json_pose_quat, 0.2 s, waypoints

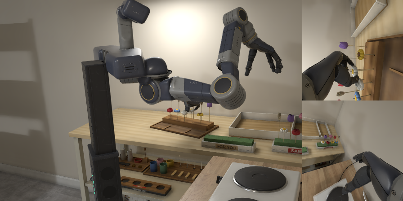R 486 -293 495, 1 1 -100, 100 -8 1, 96, tips 15 -12 123, 21 106 124, 4 106 125, -13 107 122, -28 104 102. L 530 491 132, 10 65 -75, -100 6 -8, 20, tips 15 -22 124, 16 -71 126, 6 -44 69, -9 -40 61, -21 -40 55. Base. Camera -286 -1393 743, 27 93 -25, 95 -30 -7
{"right": {"position": [0.486, -0.293, 0.495], "rotation": [0.000, -0.736, -0.677, -0.006], "gripper": 0.096, "thumb": [0.015, -0.012, 0.123], "index": [0.021, 0.106, 0.124], "middle": [0.004, 0.106, 0.125], "ring": [-0.013, 0.107, 0.122], "little": [-0.028, 0.104, 0.102]}, "left": {"position": [0.530, 0.491, 0.132], "rotation": [0.280, -0.652, 0.671, 0.214], "gripper": 0.020, "thumb": [0.015, -0.022, 0.124], "index": [0.016, -0.071, 0.126], "middle": [0.006, -0.044, 0.069], "ring": [-0.009, -0.040, 0.061], "little": [-0.021, -0.040, 0.055]}, "base": [0.000, 0.000, 0.000]}

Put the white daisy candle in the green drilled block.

{"right": {"position": [0.486, -0.294, 0.495], "rotation": [0.000, -0.736, -0.677, -0.007]}, "left": {"position": [0.527, 0.481, 0.152], "rotation": [0.276, -0.648, 0.673, 0.226], "gripper": 0.006, "thumb": [0.016, -0.033, 0.122], "index": [0.017, -0.059, 0.124], "middle": [0.006, -0.044, 0.066], "ring": [-0.010, -0.040, 0.058], "little": [-0.021, -0.040, 0.054]}}
